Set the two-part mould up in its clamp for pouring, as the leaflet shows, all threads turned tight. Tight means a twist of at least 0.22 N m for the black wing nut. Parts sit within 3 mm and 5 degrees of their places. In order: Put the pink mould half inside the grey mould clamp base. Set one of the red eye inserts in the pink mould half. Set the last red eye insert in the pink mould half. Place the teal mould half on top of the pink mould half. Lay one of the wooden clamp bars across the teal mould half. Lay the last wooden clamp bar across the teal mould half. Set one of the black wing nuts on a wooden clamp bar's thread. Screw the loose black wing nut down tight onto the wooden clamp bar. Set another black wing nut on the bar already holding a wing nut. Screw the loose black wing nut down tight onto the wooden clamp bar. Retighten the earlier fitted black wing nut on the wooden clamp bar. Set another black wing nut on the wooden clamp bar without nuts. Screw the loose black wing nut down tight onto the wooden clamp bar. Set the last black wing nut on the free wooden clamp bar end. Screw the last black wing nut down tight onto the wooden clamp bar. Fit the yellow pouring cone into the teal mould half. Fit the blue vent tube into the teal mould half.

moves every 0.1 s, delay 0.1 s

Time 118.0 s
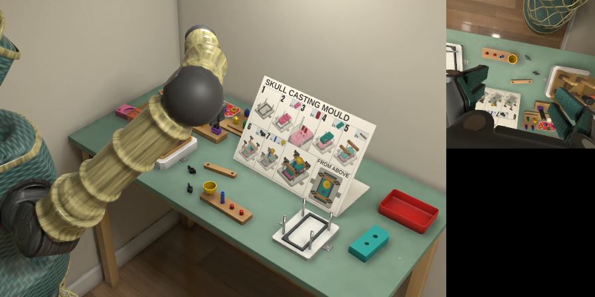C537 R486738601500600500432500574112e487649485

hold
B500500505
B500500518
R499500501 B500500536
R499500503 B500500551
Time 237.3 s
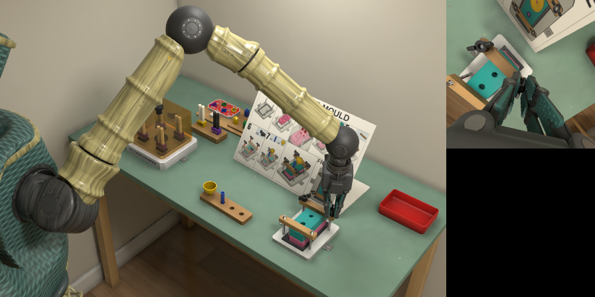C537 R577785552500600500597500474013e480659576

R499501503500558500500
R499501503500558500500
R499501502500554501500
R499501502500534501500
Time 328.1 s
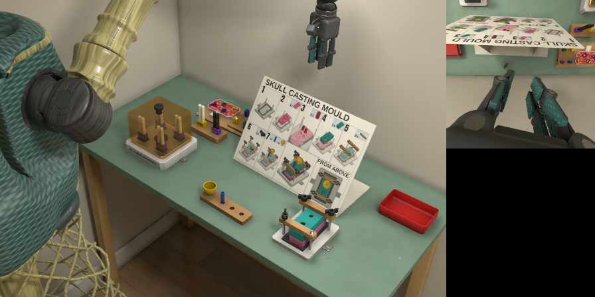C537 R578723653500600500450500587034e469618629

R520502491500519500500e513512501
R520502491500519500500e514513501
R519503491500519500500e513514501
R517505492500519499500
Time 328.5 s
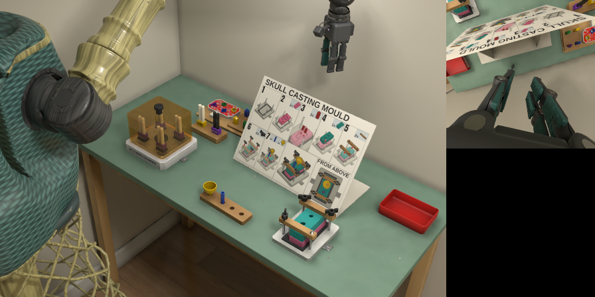C537 R587724649499600500477500597034e475624629

R514507493500520499500
R513509494500519500500
R512515494500512500500
R511522495500506500500
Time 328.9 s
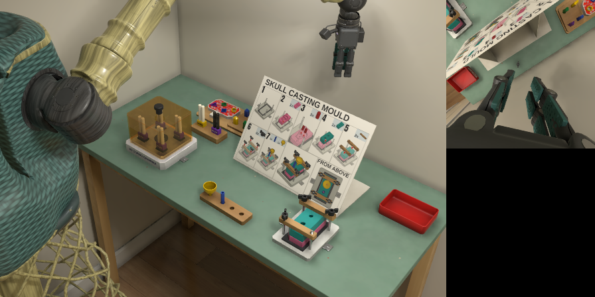C537 R593727646500600500506500600034e480630630

R507533497e511520504
R503541499e509522506
R500545500e508522506
R499545500e508522505
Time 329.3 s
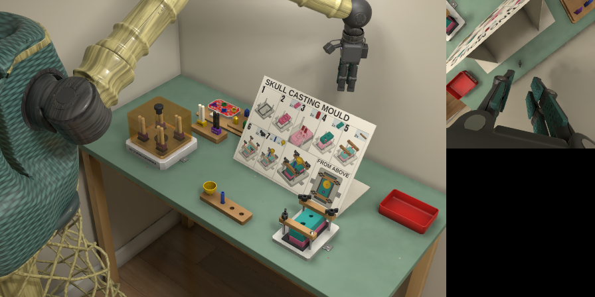C537 R597741644499600500511500599034e486638631

R499546499e508523504
R499546500e509523503
R499545500e509524503
R499545500e509526503
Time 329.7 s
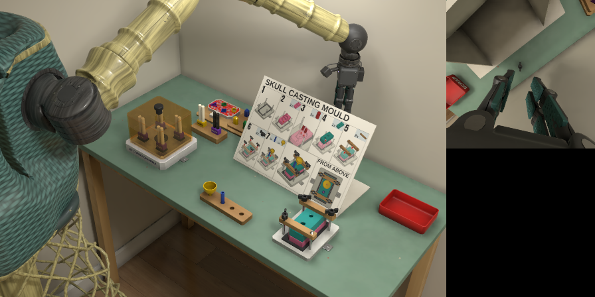C537 R597760644499600500511500599034e490648633

R499545500e508527503
R499545500501500499500e510527502
R499543500e508527502
R499539499
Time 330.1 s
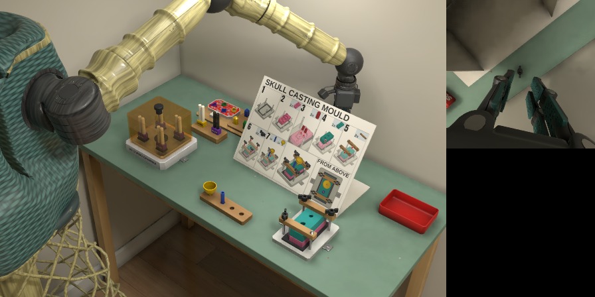C537 R597780644500600500511500599034e494660634

R499531500
R499522500
R499513500
R499506500
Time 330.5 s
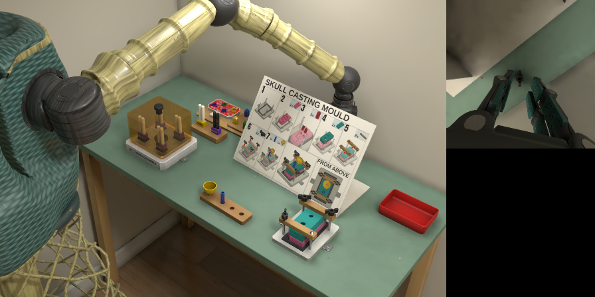C537 R597794644500600500511500599034e497669634

R499502500
R499500500
hold
hold
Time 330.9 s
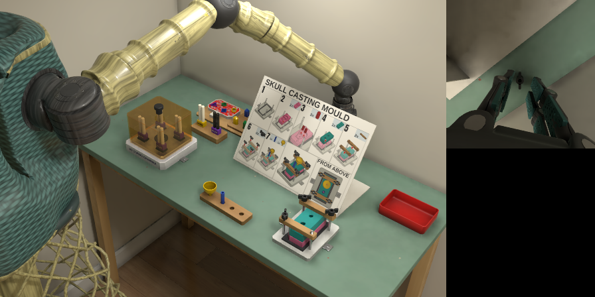C537 R597796644500600500511500599034e497670634

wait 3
R500499499
hold
hold
R499499500
R499500500
R499503500
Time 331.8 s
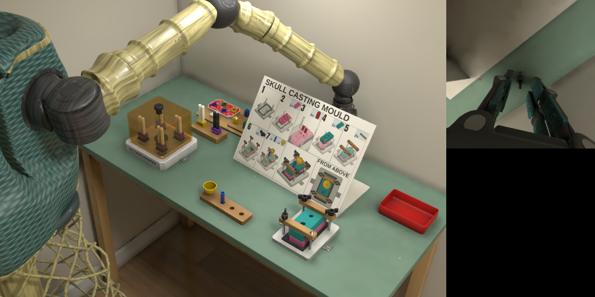C537 R597796644500600500511500599034e497670634

R500507500
R500512500
R500517500500499500500
R500517500e504515500
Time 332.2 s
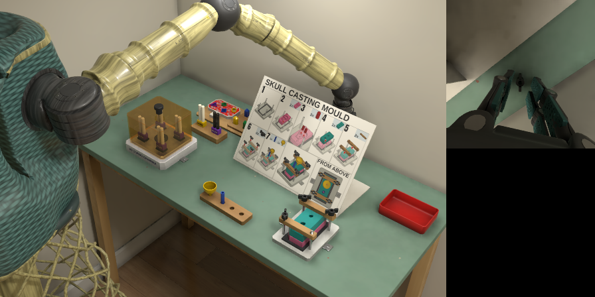C537 R597800644500600500511500599034e498672634

R500512500500500500500e501512501
R499507500
R499504500
R500501500
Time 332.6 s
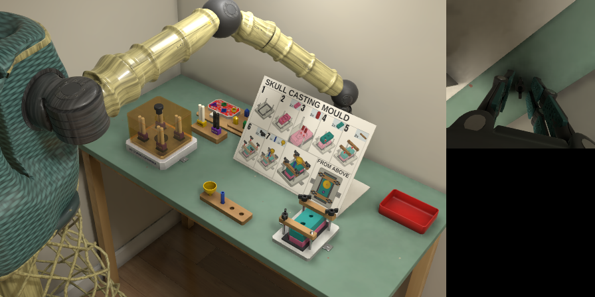C537 R597805644500600500510500599034e499677634

hold
R500499500500500500466
hold
hold
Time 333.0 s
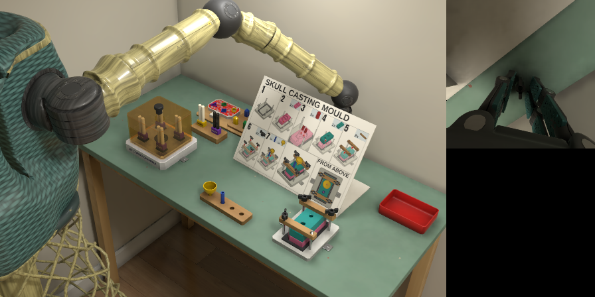C537 R597806644500600500510500599020e499678633

hold
hold
hold
R499494500
R499487500
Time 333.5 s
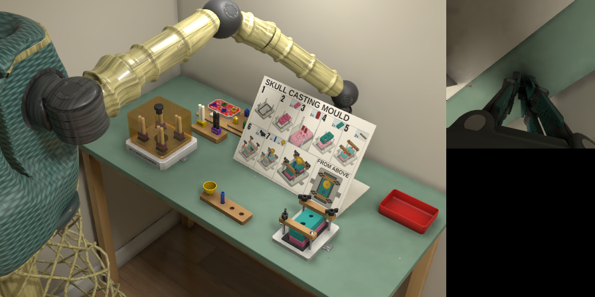C537 R597806644500600500510500599013e499678633

R500476500
R499467500
R500456500e490472502
R499450500e488469502
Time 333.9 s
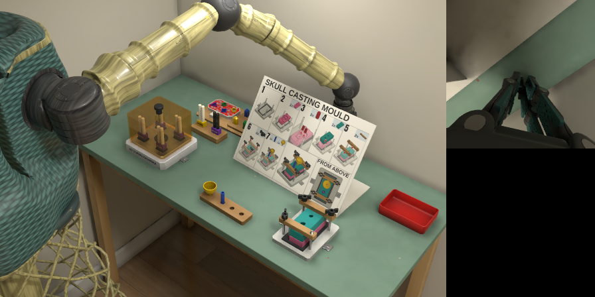C537 R597797644500600501510499599013e498670633

R499448501e489468500
R500447501e489469499
R500448500e490470498
R500448500e490470497
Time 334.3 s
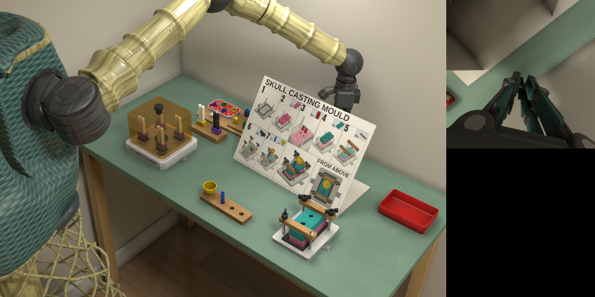C537 R597775644500600501510499599013e493657634

R499448500e489471496
R500447500e489473496
R500447500e490474495
R500448499e490474494
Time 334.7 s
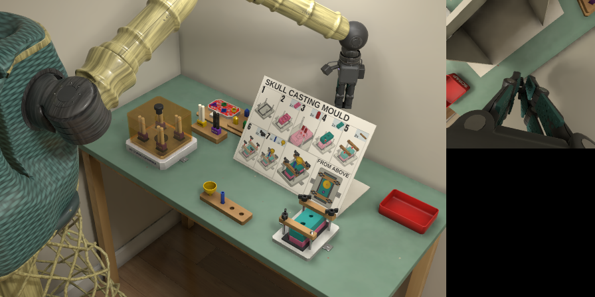C537 R597753644500600501510499599013e488644632

R498453495e490475493
R496458489e490475493
R492468480500498500500e490475492
R490478470500496500500e490475491
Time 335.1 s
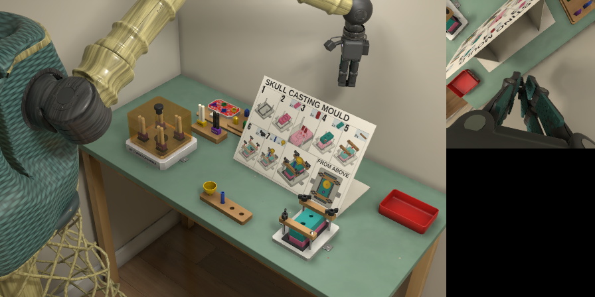C537 R597732642500600501510499599013e484633629

R487488458500494500500e491474489
R484495449499494500500e492473486
R482500445499494500500e494474484
R482502446499494501500e497477484
